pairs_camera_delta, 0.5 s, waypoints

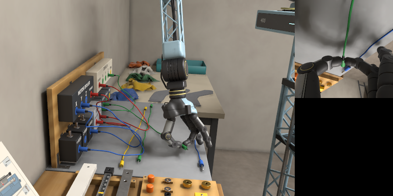R 127 175 1103, 11 99 5, 88 -12 46, 5, tips 0 -17 157, 30 100 175, 0 11 160, -30 93 177. Base. Camera 529, 4 -95 -30

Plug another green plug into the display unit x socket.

position x=-10 y=-73 z=+32 rotation rx=+1.7 ry=+12.0 rz=-1.6 grip=-5 thumb thumb_x=+0 thumb_y=+15 thumb_z=-9 index index_x=+0 index_y=-1 index_z=+0 middle middle_x=+0 middle_y=-24 middle_z=-17 ring ring_x=+0 ring_y=+1 ring_z=-1 | base forward=+0 left=+0 turn_left=+0.0
